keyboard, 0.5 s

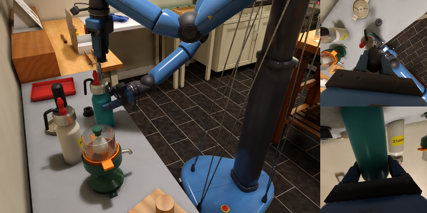R -241 529 828, -83 9 -56, 56 0 -83, 75. L -217 322 851, -10 100 1, 39 2 92, 33. Base. Camera 640, -1 55 83, 100 1 0

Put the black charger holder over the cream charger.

R> x10 L> a16 f38 w7 k1 l5 x33
